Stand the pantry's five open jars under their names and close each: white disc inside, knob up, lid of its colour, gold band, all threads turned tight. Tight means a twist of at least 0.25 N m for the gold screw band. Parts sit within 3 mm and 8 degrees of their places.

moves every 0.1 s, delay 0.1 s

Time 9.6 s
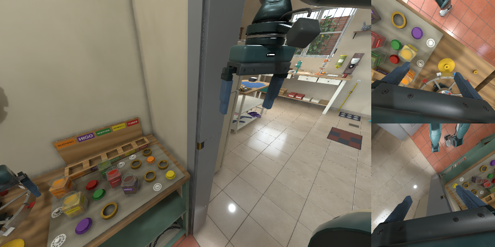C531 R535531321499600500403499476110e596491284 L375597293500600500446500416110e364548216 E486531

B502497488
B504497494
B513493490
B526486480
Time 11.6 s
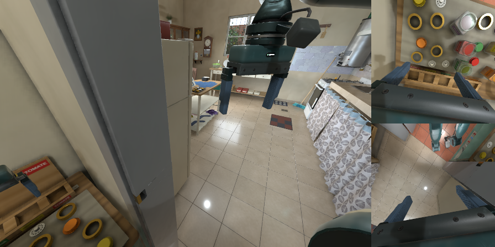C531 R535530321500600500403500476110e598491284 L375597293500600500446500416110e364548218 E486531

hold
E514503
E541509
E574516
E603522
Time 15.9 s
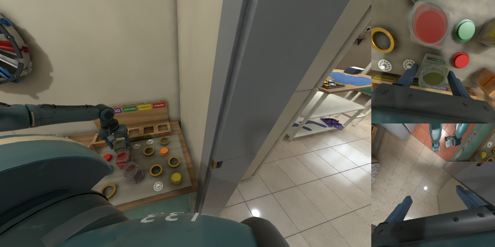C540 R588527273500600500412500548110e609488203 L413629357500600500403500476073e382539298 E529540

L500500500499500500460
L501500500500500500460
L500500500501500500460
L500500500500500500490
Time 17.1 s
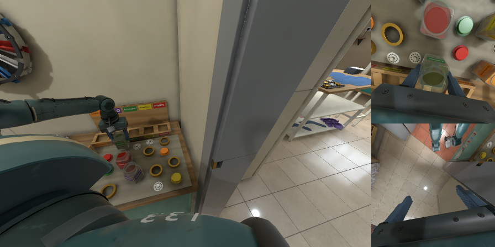C540 R588527273500600500412500548110e609488203 L414621364500600500403500476058e383540300 E529540

L508497547500499500500
L508500548e531517535
L507504539
L504506526
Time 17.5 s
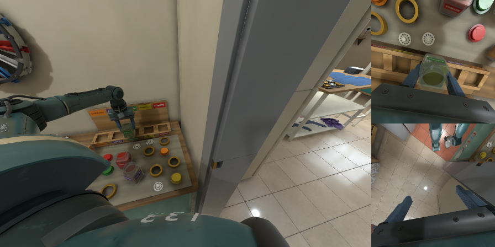C540 R588527273500600500412500548110e609488203 L417619383501600499403500475058e394548314 E529540

L501505512
hold
hold
hold
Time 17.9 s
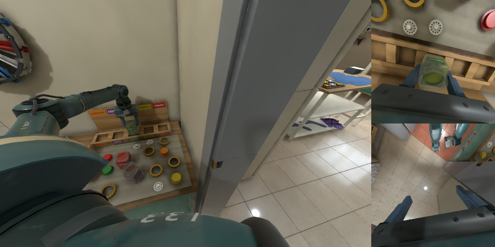C540 R588527273500600500412500548110e609488203 L419621390500600499403500476058e400551319 E529540

hold
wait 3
L500500500
L499501500
L498503500
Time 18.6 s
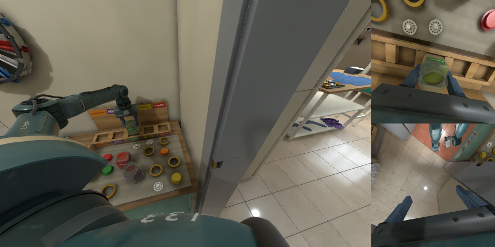C540 R588527273500600500412500548110e609488203 L418622390500600499403500476058e400551319 E529540

L499504500
L500504500
L500504500
L500505500
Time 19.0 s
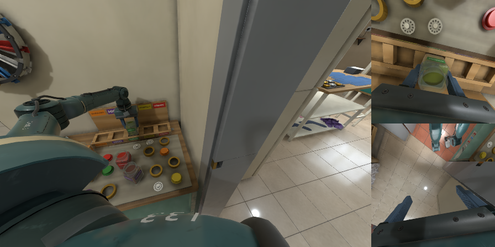C540 R588527273500600500412500548110e609488203 L418624390500600499403500476058e400552319 E529540

L500505500
L500504500
L500504499
L501504499
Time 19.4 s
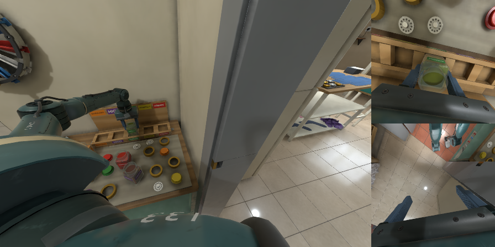C540 R588527273500600500412500548110e609488203 L418627390500600499403500475058e401553319 E529540

L501504500
L500504500
L500504500
L500504500
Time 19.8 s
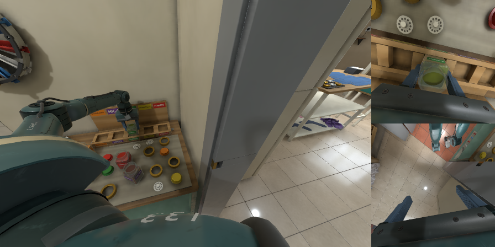C540 R588527273500600500412500548110e609488203 L418629390500600499403500475058e401554320 E529540

L500504500
hold
hold
L500500501
hold
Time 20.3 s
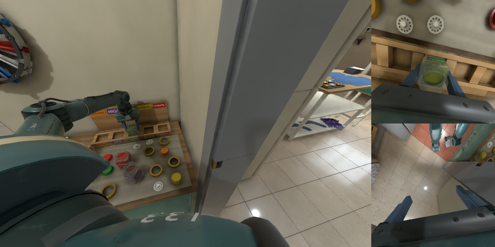C540 R588527273500600500412500548110e609488204 L418629391500600500403500475058e401554320 E529540

hold
L500500500
L500499500
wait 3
L500500500500500500515
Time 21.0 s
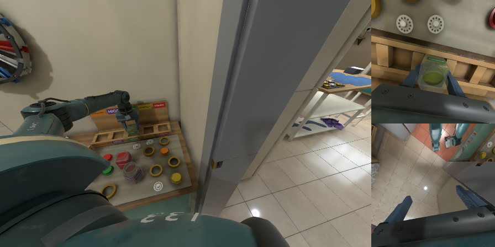C540 R588527273500600500412500548110e609488203 L418629391500600499403500475058e401554320 E529540

hold
hold
hold
hold
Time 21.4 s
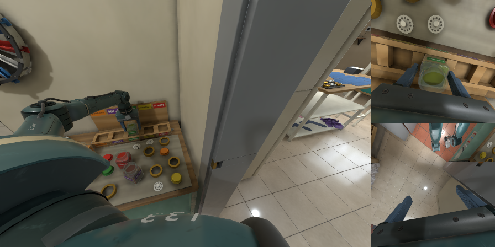C540 R588527273500600500412500548110e609488203 L418629391500600500403500475073e401554320 E529540

L500491499
L500479499500501500500
L497467498500503500500
L494459495500504500500
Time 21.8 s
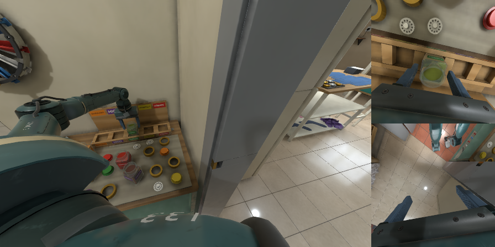C540 R588527273500600500412500548110e609488203 L418623390500600500403500477073e400552319 E529540

L487462488500505500500
L479473481500505500500
L470485474500505500500
L463496467499505500500
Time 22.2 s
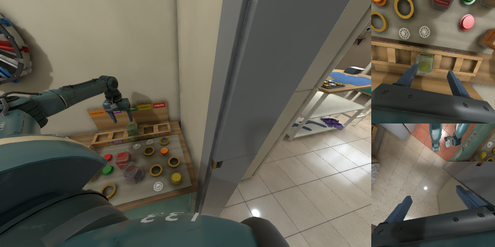C540 R588527273500600500412500548110e609488203 L410608384500600500401500484073e392546313 E529540

L460501464499506500500
L457503463500506500500
L458504463500506499500
L458504462500506499500e485482466
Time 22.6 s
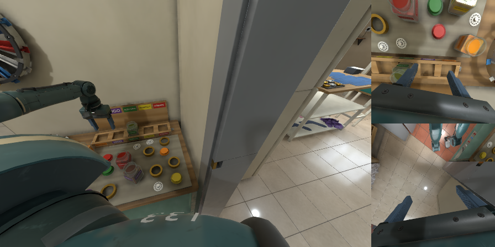C540 R588527273500600500412500548110e609488203 L392609368500600500400500493073e382538297 E529540

L459505463500506500500e488486467
L461507465500505500500
L468509472499504500500
L478510481499503500500
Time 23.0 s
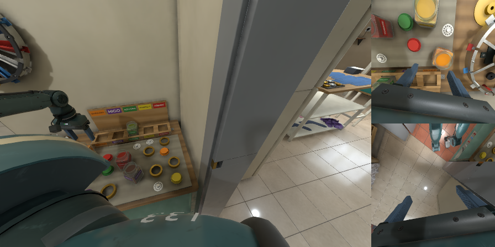C540 R588527273500600500412500548110e609488203 L375612352500600500400500501073e376530282 E529540

L489507491
L496503497
hold
hold
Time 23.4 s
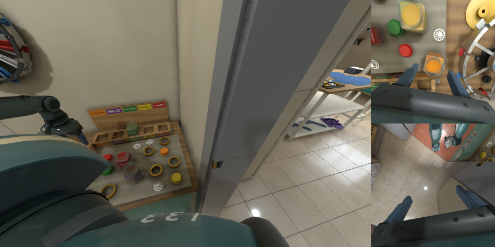C540 R588527273500600500412500548110e609488203 L370614348500600500400500503073e376529279 E529540

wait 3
L500507501
L499515502500501500500
L499518502
L500518500500501500500
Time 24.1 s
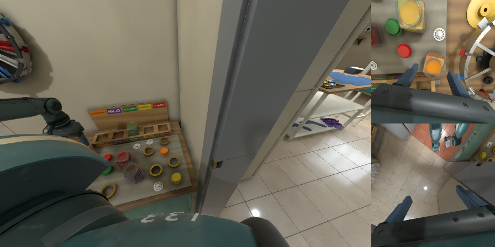C540 R588527273500600500412500548110e609488203 L370617349500600500400500504073e376530281 E529540

L500517500
L500517500
L500516500
L500514500
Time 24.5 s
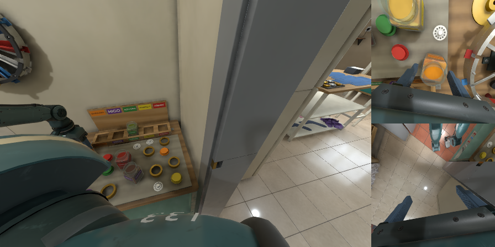C540 R588527273500600500412500548110e609488203 L370625349500600500400500505073e377532284 E529540

L500508499
hold
L500500500
hold
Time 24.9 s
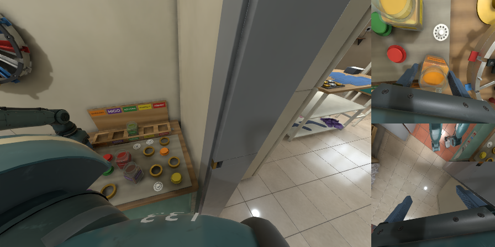C540 R588527273500600500412500548110e609488203 L370629349500600500400500505073e377533286 E529540

L500500500500500500460
L500500500500500500460
L500500500500500500460
L500500500500500500460
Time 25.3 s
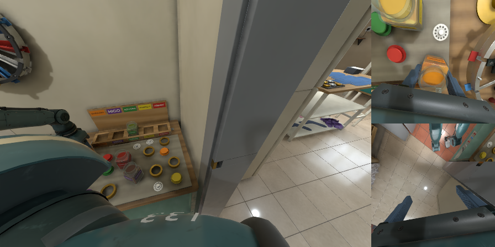C540 R588527273500600500412500548110e609488203 L370629349500600500400500504058e377533286 E529540

L501498501500500500490
L501489503500499500490
L501479506501498500490
L502478513501496501500
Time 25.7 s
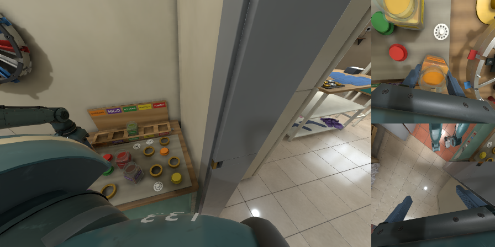C540 R588527273500600500412500548110e609488203 L370626350500600500400500504058e377533285 E529540

L503481521500493501500
L504487530500491500500
L505491537500490500500
L506496543500488500500
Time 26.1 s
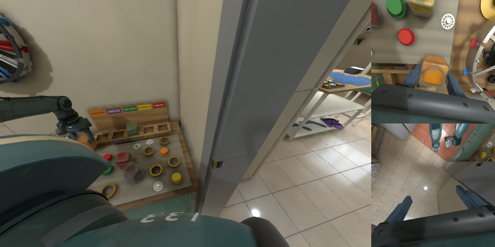C540 R588527273500600500412500548110e609488203 L371620358500600500400500494058e378534289 E529540

L506500546501487500500
L506505537501491500500
L504507525501495501500
L501504512
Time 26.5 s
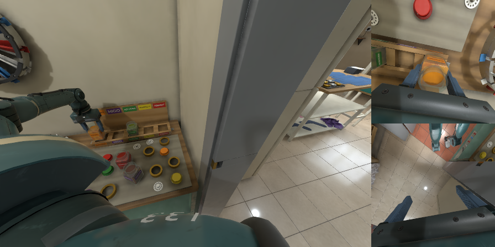C540 R588527273500600500412500548110e609488203 L374620377500600500403500477058e386543305 E529540

L500500503500499500500
hold
hold
hold
hold
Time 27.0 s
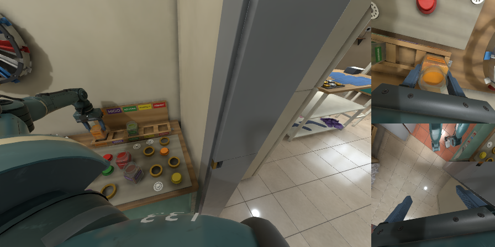C540 R588527273500600500412500548110e609488203 L374621379500600500403500475058e389546308 E529540

hold
L500500500
L499502500
L499504500
L500505499
L500505499
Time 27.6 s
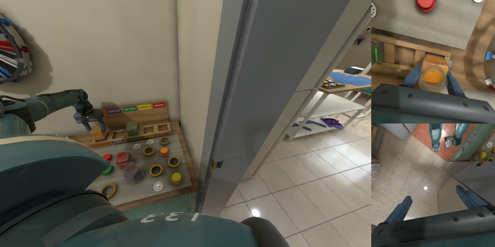C540 R588527273500600500412500548110e609488203 L374623379500600500403500475058e389546309 E529540

L500504500
L500504500
L500504500
L500504500
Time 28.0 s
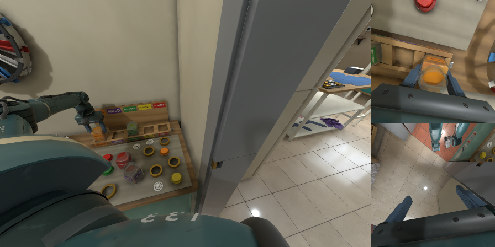C540 R588527273500600500412500548110e609488203 L374625379500600500403500475058e390547309 E529540

L500504500
L500504500
L500504500
L501505500
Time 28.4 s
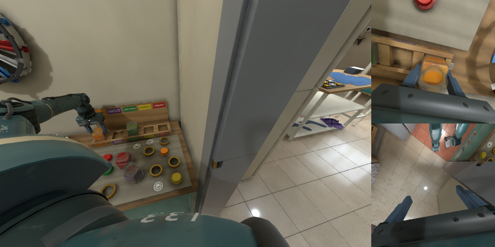C540 R588527273500600500412500548110e609488203 L374628379500600500403500475058e390548310 E529540

L501505500
hold
L500502500
hold
hold
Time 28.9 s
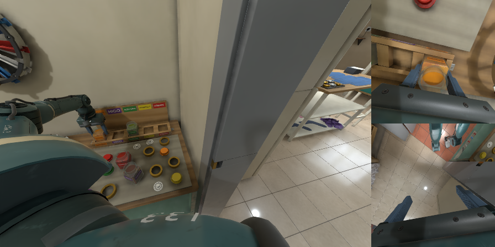C540 R588527273500600500412500548110e609488203 L374629379500600500403500475058e391549311 E529540

L500499500500500500500
hold
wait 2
L500500500500500500515
hold
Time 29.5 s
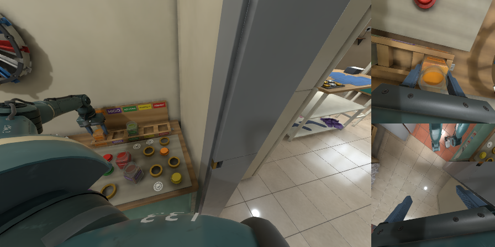C540 R588527273500600500412500548110e609488203 L374629379501600500403500475058e391549310 E529540

hold
hold
L500498500
L500487500
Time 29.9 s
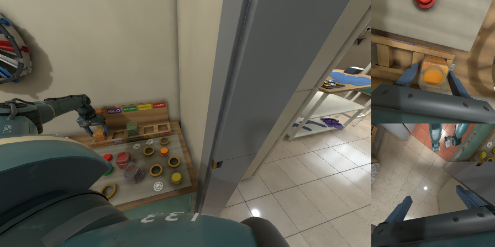C540 R588527273500600500412500548110e609488203 L374629379501600500403500475073e391549311 E529540

L501474499
L505467495500500501500
L510465491500501501500
L519471484
